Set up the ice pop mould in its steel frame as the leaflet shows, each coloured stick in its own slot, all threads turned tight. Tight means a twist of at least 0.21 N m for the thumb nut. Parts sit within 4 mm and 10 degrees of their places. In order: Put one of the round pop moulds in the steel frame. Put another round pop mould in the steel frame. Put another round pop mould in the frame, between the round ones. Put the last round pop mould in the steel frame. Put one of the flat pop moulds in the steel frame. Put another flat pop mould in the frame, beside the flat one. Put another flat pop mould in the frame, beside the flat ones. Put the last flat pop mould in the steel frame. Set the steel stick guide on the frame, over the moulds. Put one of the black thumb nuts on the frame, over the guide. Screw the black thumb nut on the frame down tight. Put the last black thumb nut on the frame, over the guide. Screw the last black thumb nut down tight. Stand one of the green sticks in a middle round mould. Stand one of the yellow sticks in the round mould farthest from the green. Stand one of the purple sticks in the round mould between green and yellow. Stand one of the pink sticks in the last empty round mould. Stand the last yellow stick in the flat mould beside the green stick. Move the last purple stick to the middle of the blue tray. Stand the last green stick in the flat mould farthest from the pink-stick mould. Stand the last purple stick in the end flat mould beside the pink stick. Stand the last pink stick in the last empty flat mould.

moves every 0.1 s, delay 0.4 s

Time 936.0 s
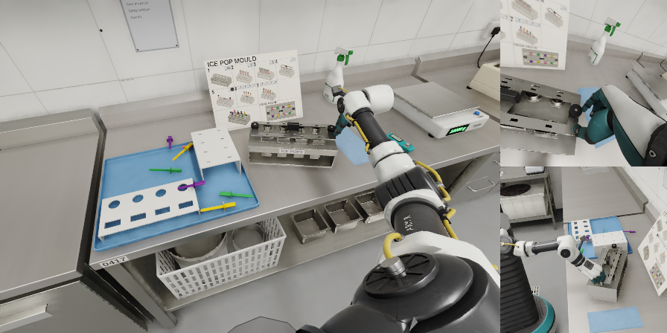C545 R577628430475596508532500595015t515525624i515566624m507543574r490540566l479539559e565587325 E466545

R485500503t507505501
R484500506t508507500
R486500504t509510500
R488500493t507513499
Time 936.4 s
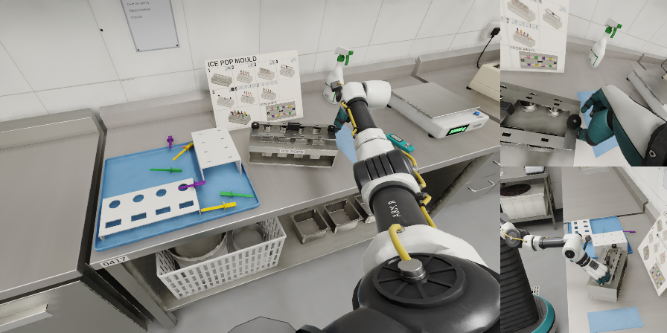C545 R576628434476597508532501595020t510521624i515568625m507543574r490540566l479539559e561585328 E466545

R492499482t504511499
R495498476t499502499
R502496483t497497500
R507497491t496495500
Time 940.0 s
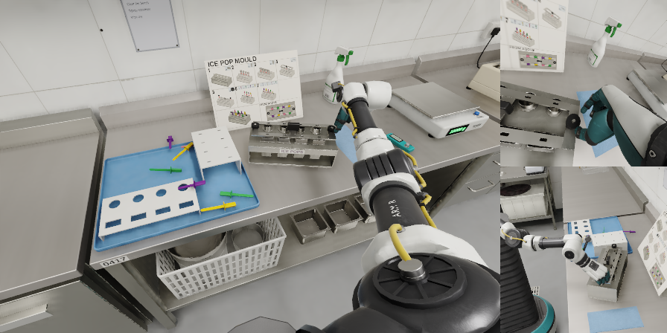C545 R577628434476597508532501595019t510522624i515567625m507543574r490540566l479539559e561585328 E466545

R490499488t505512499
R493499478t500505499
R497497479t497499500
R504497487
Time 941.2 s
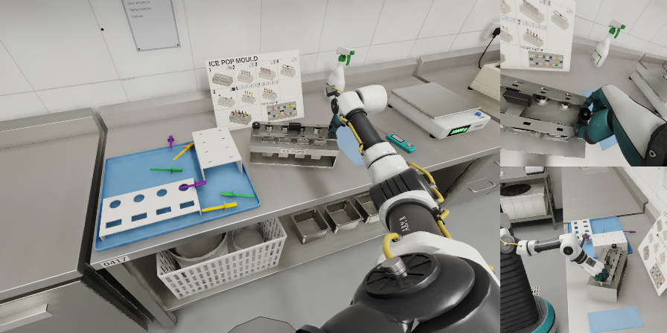C545 R573629428475596508531500595021t515525624i516577626m507543574r490540566l479539559e573590318 E466545

R498499509i500503501
Ri500505501
hold
Rt503504500
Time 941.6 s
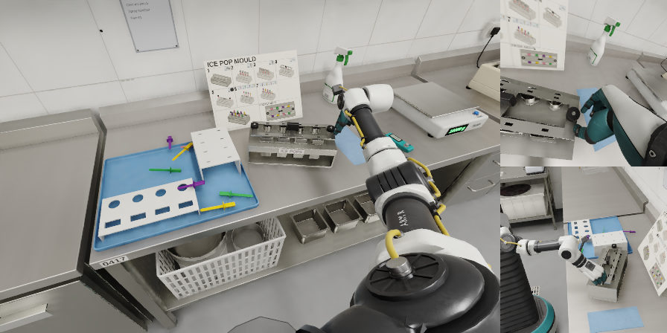C545 R578629433475596508532500595014t515525624i515564624m507543574r490540566l479539559e562584328 E466545

R496499499t503505500
R490499499t503505500
R486499499
R484499501t506506500
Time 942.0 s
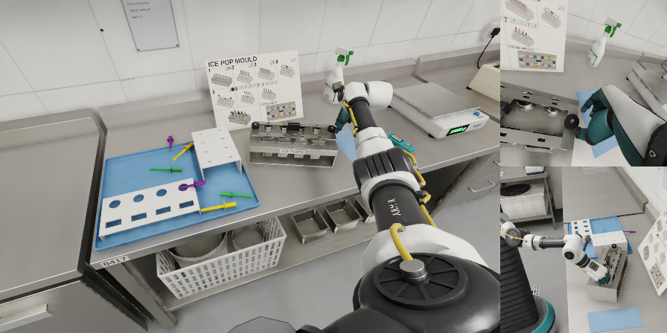C545 R578629434475597508532500595019t513522624i515568625m507543574r490540566l479539559e561583328 E466545

R483499504t509505500
R481500506t512505500
R481500503t516506500
R480500493t520507500
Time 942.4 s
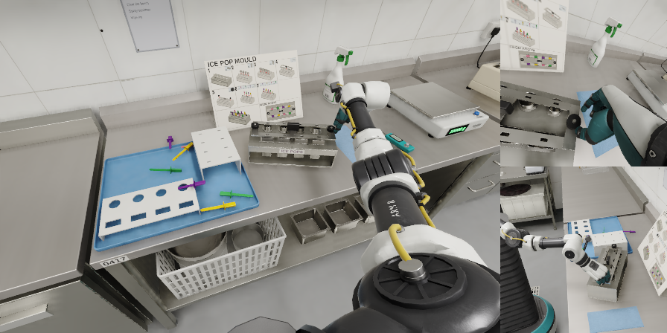C545 R576628434476597508532500595018t508524624i515569625m507543574r490540566l479539559e560585328 E466545

R480501484t524508500
R486500482t521509499
R501499487t499500500
R510498493t492496501
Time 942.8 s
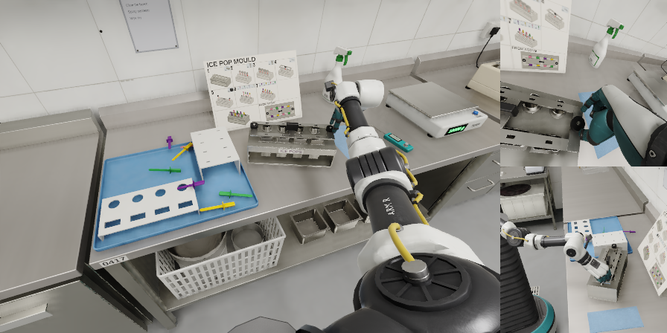C545 R572628435476597507532500595019t502522623i515569625m507543574r490540566l479539559e559587328 E466545

R513498494t490496501
R515498493
R517498491t497499500i498496499
R518498492t499499500i498494499
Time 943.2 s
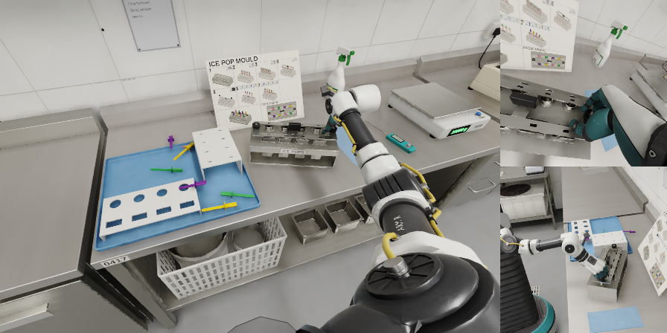C545 R569629429475597508532500595013t523529624i516569625m507543574r490540566l479539559e569591320 E466545

R519497501i497491499
R519498511i497488498
R505498516
R492499511i500501500
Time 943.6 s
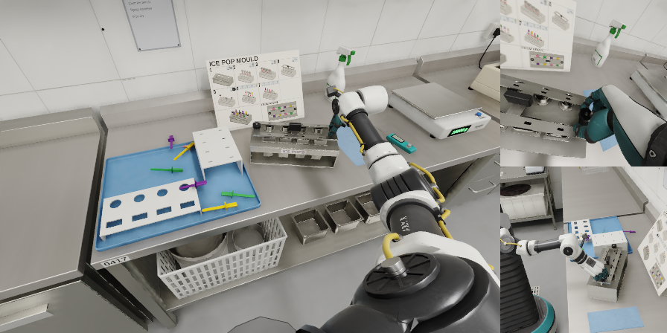C545 R573629428474596509531500595019t515526624i518575626m507543574r490540566l479539559e572590318 E466545

R485498504
R484498501
R484499502t507502500i500501500
R485498505t510504500
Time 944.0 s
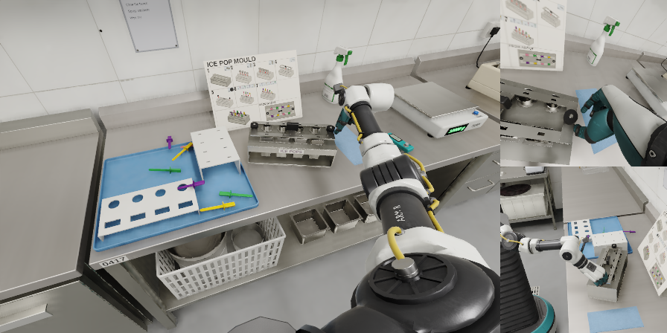C545 R577629434474596508532501595015t514524625i515566625m507543574r490540566l479539559e561584328 E466545

R484498505t513507500
R484498498t516509500
R484499491t519512500
R490499491t514513498
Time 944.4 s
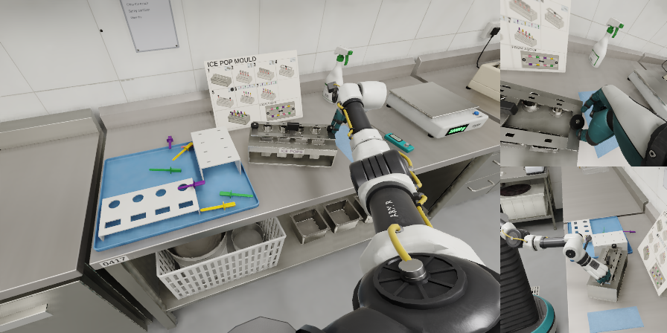C545 R574629435476597507532501595022t506520624i515568625m507543574r490540566l479539559e558584329 E466545

Rt500502500
Rt494497500
Rt493496501
hold
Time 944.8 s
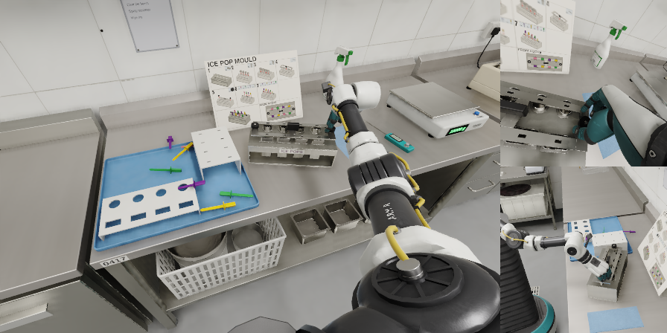C545 R570629433476597508532500595014t521527624i515568625m507543574r490540566l479539559e562589325 E466545

R499498497
R499498497t499499500
R500498497
hold
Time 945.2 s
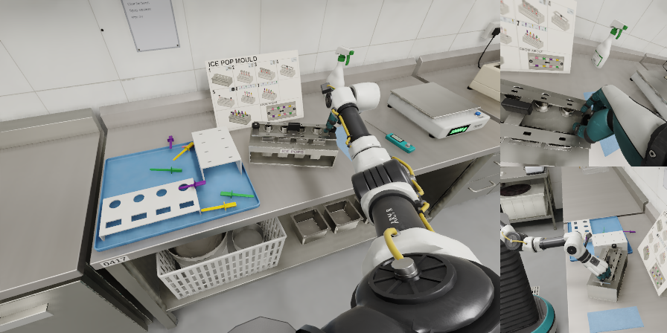C545 R570629433475597508532500595015t516526624i515568625m507543574r490540566l479539559e562589325 E466545

hold
R501497497
R506497495
R512498494
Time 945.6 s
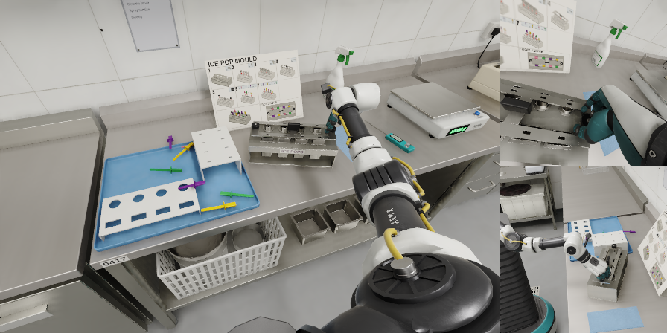C545 R570629432475597508532500595016t515525624i515568625m507543574r490540566l479539559e562589325 E466545

R510498494
hold
hold
hold
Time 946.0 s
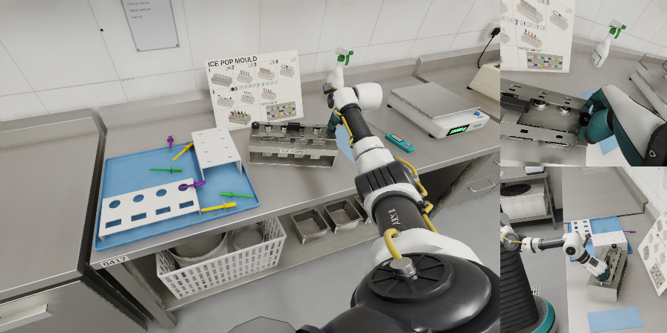C545 R572629432475597508532500595017t515525624i515568625m507543574r490540566l479539559e565589324 E466545

hold
hold
R498498498
hold
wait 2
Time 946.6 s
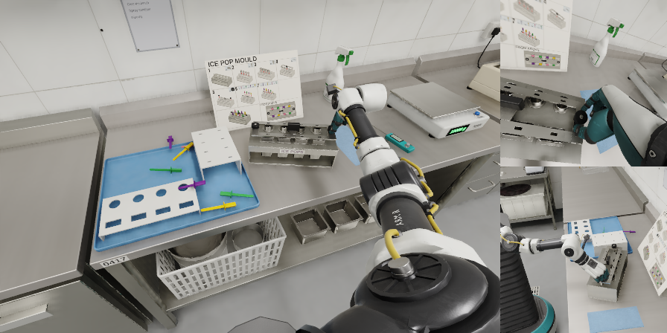C545 R573629431475597508532500595017t515525624i515569625m507543574r490540566l479539559e566589323 E466545

Rt500505500i500496500
hold
Rt500505500i500501500
Rt500506498i501492498
Rt502522492i504477492m500500498r500501498l500501498
Rt504535485i507464484m500500497r500500497l501500497
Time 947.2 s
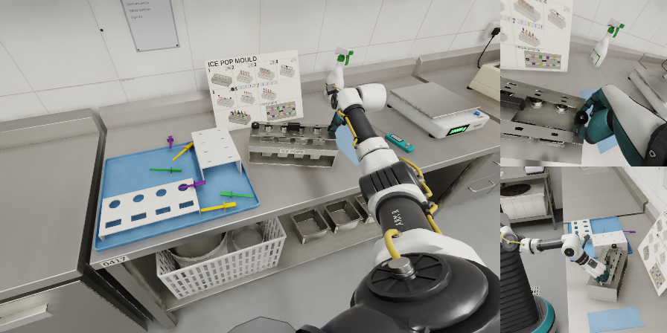C545 R573629431475597508532500595014t515527624i515568626m507543574r490540566l479539559e565589323 E466545

Rt504538482i507461481m500500497r500500497l501500497
R499497498t504538482m500500497r500500497l501500498
R499497498500503500500t504539481m500500497r500500497l500500498
R499497498501510500500t504538482m500500497r500500497l500500498
R499497497501515500500t504536483i507464483m500500497r500500497l500500498
R499498497500518500500t505535484i506466484m500500497r500501497l500501498
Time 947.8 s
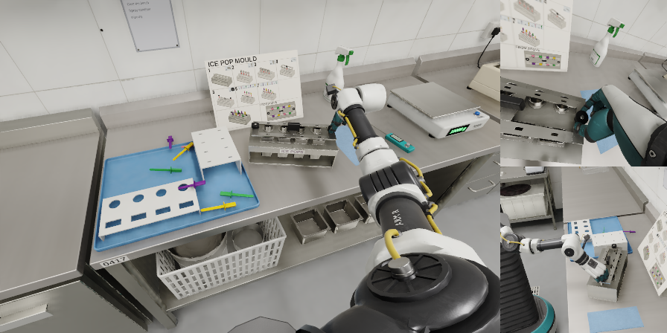C545 R573629431475597508532500595010t516529624i515566625m507543571r490540563l479539556e565589323 E466545

R499498497500520500500t506533486i506467485m500500497l500501498
R499498497500520500500t507531487i505468486m500500497r500501498l500501498
R500498497500520500500t509530488i504469487m500501498
R500498497500520499500t511529488i504470487m500501498r499501499l500501499
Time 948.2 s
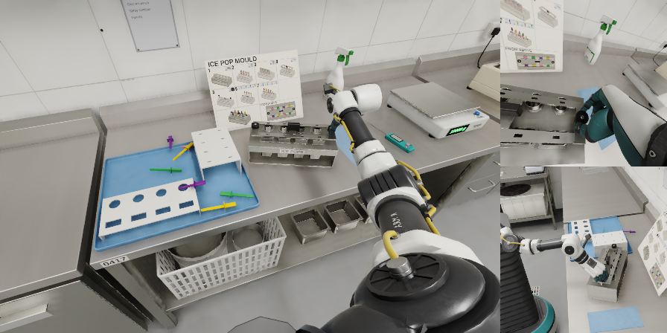C545 R573629431477596512546500589010t513530624i515566625m507544567r490540559l479539554e564592322 E466545

R500498497500520499500t513528488
R500498497500520500500t514528489r499501499l500501499
R500498497500519500500t516530488i502468486r500502499
R500497496500517499500t516531486i502467484
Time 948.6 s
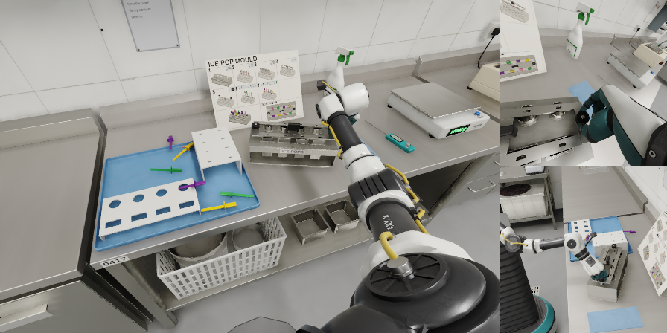C545 R573629431481596518569500572009t509531623i519565625m507544564r490541557l479541552e559594323 E466545

R500497496500513499500t517532486
R500498496500507499500t518531487i503468486
hold
Rt519529488i502470487
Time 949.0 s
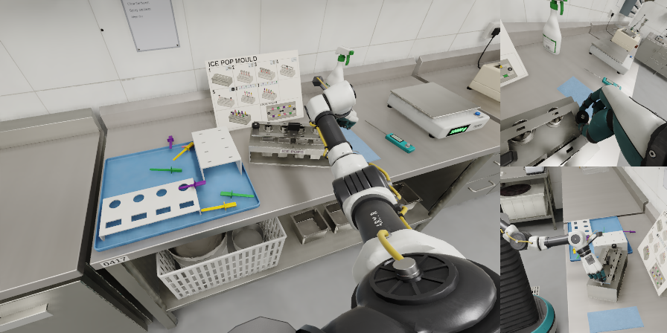C545 R573629431486596522586501551009t508531623i518566625m507545563r490543556l478542551e551593327 E466545

R500498496500501500500
R500498497t511515496i500483494
Rt499500500i499500500
Rt499498500i499502500
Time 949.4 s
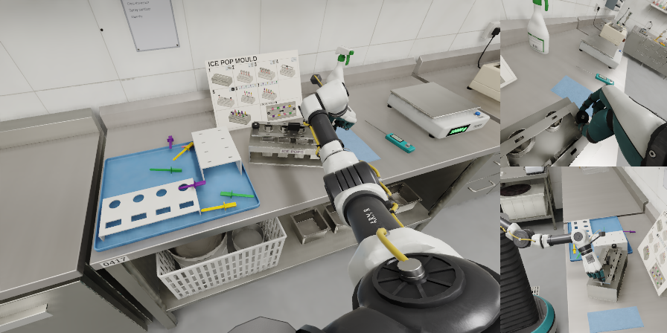C545 R573629431489597523590500544009t508531623i518566626m507545563r490543556l478542551e549593327 E466545

Rt500496500i499504500
Rt503491500i499507499m500499503r500499502l500499501
Rt506491501i498507500m500499506r500496504l501497503
Rt506495501i497503500m500500507r500499505l500499504
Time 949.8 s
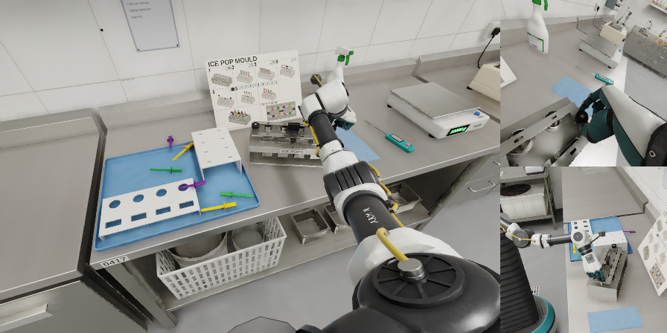C545 R573629431489597523590500543011t507530623i519567626m507545563r490543556l478542551e549592328 E466545

Ri497499500m500500506r500499503l500499503
Rm499500505r500501504l501500506
Rm499500504
Rt501500500r500501503
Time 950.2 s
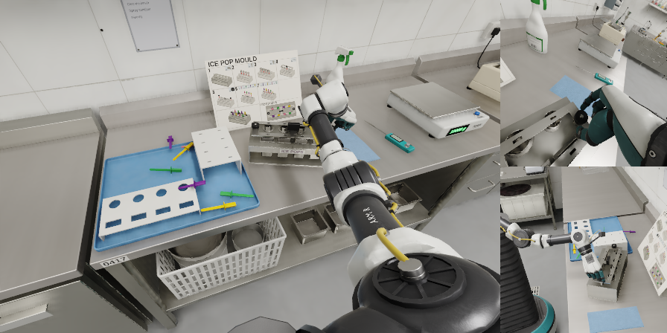C545 R573629431489597523590500543023t511521624i518574626m507543567r490541559l478540553e548592328 E466545

Rr500500502l500500501
hold
Rr500499501
Rr500499501
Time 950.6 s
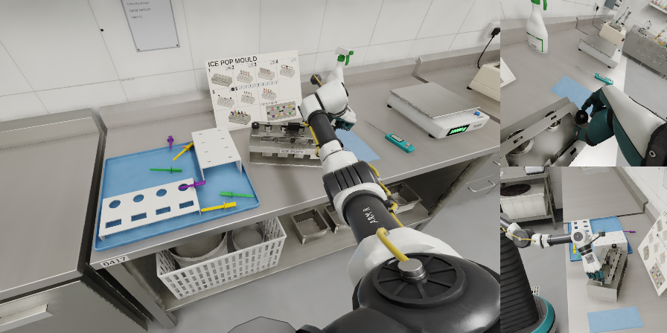C545 R573629431489597523590500543022t514521624i515573626m506543573r490541563l479539559e548592328 E466545

R501497498
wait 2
R500498497
hold
R500498498500499500500
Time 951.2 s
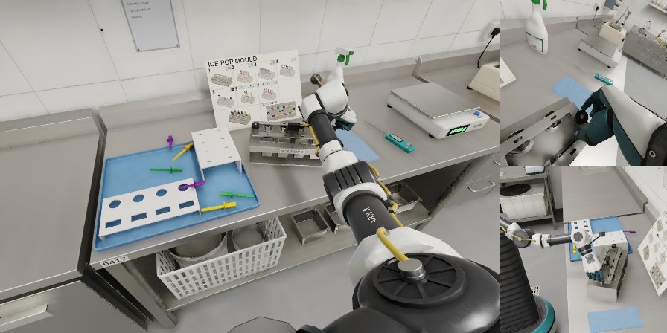C545 R573629431489597523590500543023t515521624i515573626m506544574r490540566l479539559e549592328 E466545

R500498498500493500500
R500497498500485500500
R501497499500474500500
R501498499500466501500
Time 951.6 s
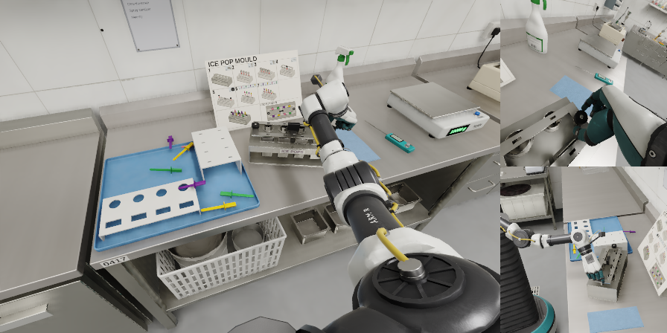C545 R573629431489597523590500543023t515521624i515573626m506544574r490540566l479539559e549592328 E466545

R502498499501462501500
R501497499501463500500
R500496499501471500500
R499496500501480501500
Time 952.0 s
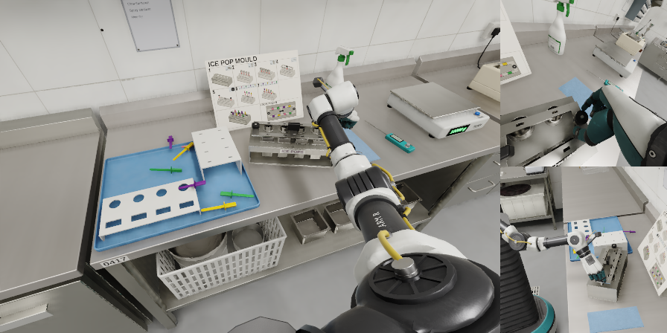C545 R573629431482597517570500571023t515521624i515573626m506544574r490540566l479539559e559594324 E466545

R499497499500490501500
R499498498500497500500
hold
hold
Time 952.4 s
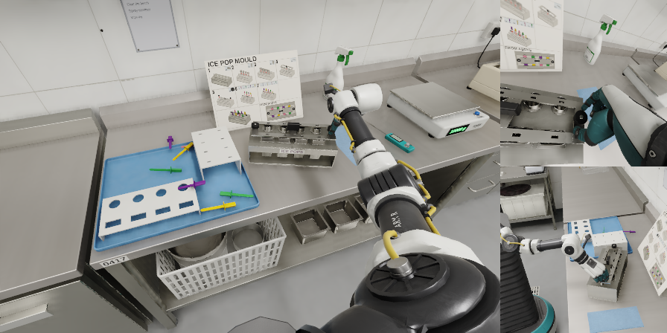C545 R573629431476597509535500594023t515521624i515573626m506544574r490540566l479539559e565589323 E466545

hold
Rt500511500i500489500
Rt501509499i501490498m500500499
Rt500502500i500496499m500500501
Rt501508498i501489497m501500500
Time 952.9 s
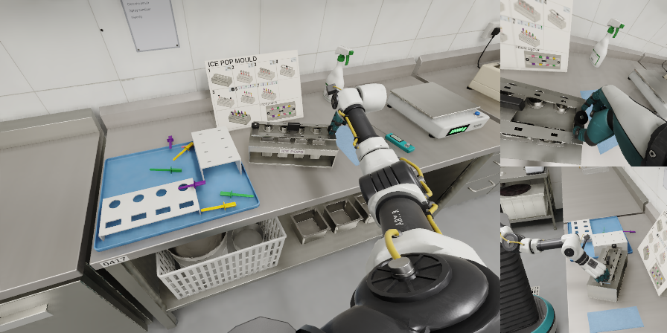C545 R573629431475597508532500595023t515521624i515573626m506544574r490540566l479539559e565589323 E466545

Rt502524493i503475492m500500498r500500498l500500498
Rt505538484i507463483m500500497r500500497
Rt505539482i508461481m500500497r500500497l501500497
Rt504536484i507464483m500500497r500500497
R501497497500503500500t504537483i507464482m500500497r500500497l501501498
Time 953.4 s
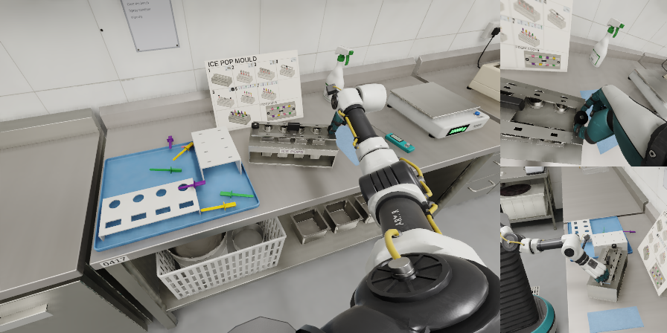C545 R573629431475597508532500595015t515526624i515567625m506544574r490540566l479539559e565589323 E466545

R501497497500509500500t504535485i507464483m500500497r500500497l500501498
R500497497500514500500t503528489i505471488m500500497r500500497l500500498
R501497496500516500500t504530488i505469487m500500497l500500498
R501497496500517500500t506532486i506467485m500500497r500501497l500501498
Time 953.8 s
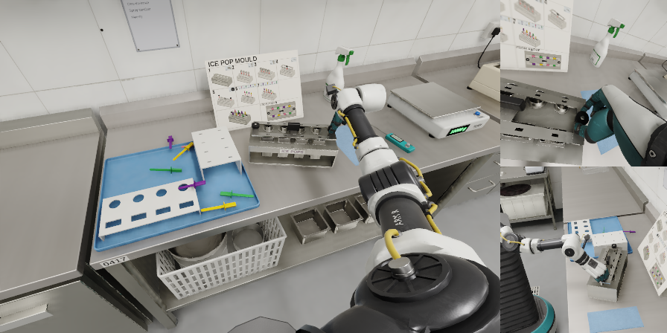C545 R573629431475597508532500595011t515528624i515565625m506544570r490540562l479539556e565589323 E466545

R500498497500518499500t505525491i505473490m500500497l500501498
R499497497500517499500t506523492i504476491l500501498
R498497497500515500500t506519494i500480493m500501498r499501499
R499497498500510500500t507522493i499477491l500501499
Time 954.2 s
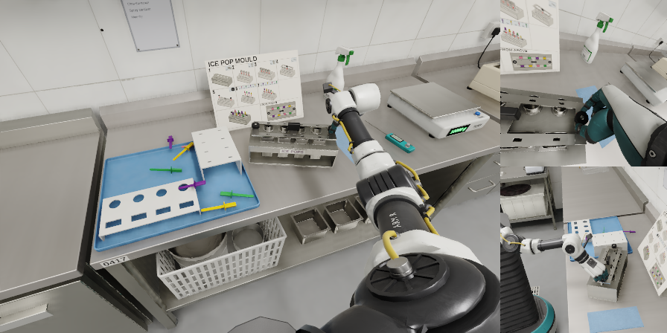C545 R573629431477596513550500587012t513528624i515565625m506544566r490540559l479540553e564592322 E466545

R500497497500505500500t509523492i501475490r500502499
Rt511526490i504473489
R500498497t512529489i505471488
Rt512531488i506469487
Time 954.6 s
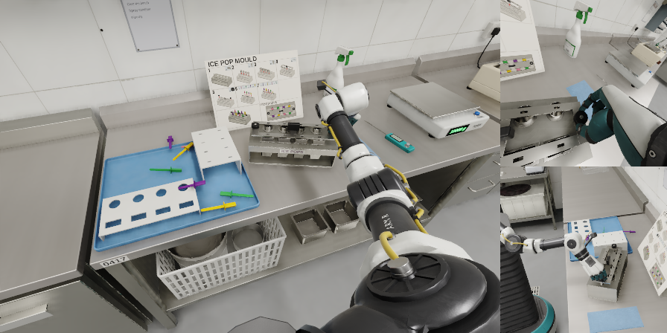C545 R573629431481597518568500573011t510529623i517565625m506544563r490542556l478541551e559594323 E466545

Ri505470487
Rt506516496i501484495
Rt499500500i499500500
Rt499498500i499502500
